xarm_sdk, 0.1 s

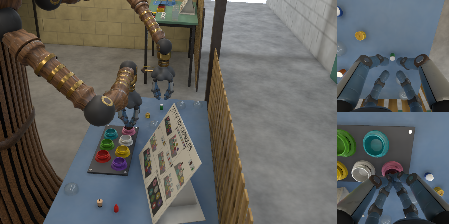R 483 43 63, 0 0 -100, 71 70 0, 2, tips 0 -8 180, 12 1 180, 0 14 180, -13 1 180. L 636 314 89, 0 0 -100, -70 71 0, 33, tips 0 26 179, 26 0 179, 0 -26 179, -27 0 179. Base. Camera 668 -1421 950, 0 87 -49, 100 2 5
right.set_servo_cartesian([483.1, 43.2, 63.5, -179.9, 0.0, 134.7])
right.set_gripper_position(10)
right.move_thumb(0.0, -8.3, 180.3)
right.move_index(12.5, 1.2, 180.2)
right.move_middle(-0.1, 13.6, 180.1)
right.move_ring(-12.5, 1.1, 179.9)
left.set_servo_cartesian([636.0, 314.2, 88.9, -179.9, 0.2, -135.2])
left.set_gripper_position(143)
left.move_thumb(0.0, 26.3, 178.9)
left.move_index(26.3, 0.0, 178.9)
left.move_middle(0.0, -26.3, 178.7)
left.move_ring(-26.6, -0.3, 178.7)
base.move(0.0, 0.0, 0.0)

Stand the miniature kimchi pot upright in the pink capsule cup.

right.set_servo_cartesian([482.0, 43.0, 62.5, -179.9, 0.0, 134.7])
right.set_gripper_position(2)
right.move_thumb(0.0, 0.0, 175.7)
right.move_index(1.7, 0.4, 174.1)
right.move_middle(-0.2, 3.0, 174.5)
right.move_ring(-1.9, -0.3, 173.8)
left.set_servo_cartesian([636.0, 314.2, 84.7, -179.9, 0.2, -135.2])
left.set_gripper_position(142)
left.move_thumb(0.0, 25.7, 179.2)
left.move_index(26.2, 0.0, 178.9)
left.move_middle(0.0, -26.3, 178.9)
left.move_ring(-26.5, -0.3, 178.7)
